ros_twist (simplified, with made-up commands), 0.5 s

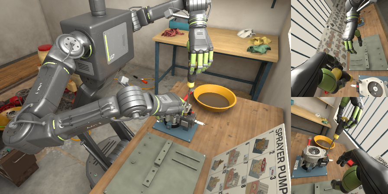R 435 -185 1043, -1 34 -94, 52 81 29, 46, tips 15 16 124, 24 78 125, 7 77 125, -10 41 66, -21 39 60. L 454 -29 1151, 0 1 -100, -50 87 1, 25, tips 15 -28 124, 21 -67 125, 3 -68 125, -13 -62 122, -28 -64 109. Base. Camera 605 -639 1476, -40 70 -60, 87 48 -2

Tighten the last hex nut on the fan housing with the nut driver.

right_twist: {linear: {x: 0.000, y: -0.001, z: -0.001}, angular: {x: 0.00, y: 0.00, z: 0.00}}
right_gripper: {position: 0.046}
right_thumb: {thumb_x: 0.000, thumb_y: 0.000, thumb_z: 0.000}
right_index: {index_x: 0.000, index_y: 0.000, index_z: 0.000}
right_middle: {middle_x: 0.000, middle_y: 0.000, middle_z: 0.000}
right_ring: {ring_x: 0.000, ring_y: 0.000, ring_z: 0.000}
right_little: {little_x: 0.000, little_y: 0.000, little_z: 0.000}
left_twist: {linear: {x: 0.001, y: 0.003, z: 0.001}, angular: {x: -0.02, y: 0.00, z: -1.87}}
left_gripper: {position: 0.008}
left_thumb: {thumb_x: 0.004, thumb_y: -0.021, thumb_z: -0.014}
left_index: {index_x: 0.000, index_y: 0.014, index_z: -0.007}
left_middle: {middle_x: 0.001, middle_y: 0.012, middle_z: -0.004}
left_ring: {ring_x: 0.000, ring_y: 0.004, ring_z: 0.000}
left_little: {little_x: 0.002, little_y: 0.005, little_z: 0.000}
cmd_vel: {linear: {x: 0.000, y: 0.000}, angular: {z: 0.000}}
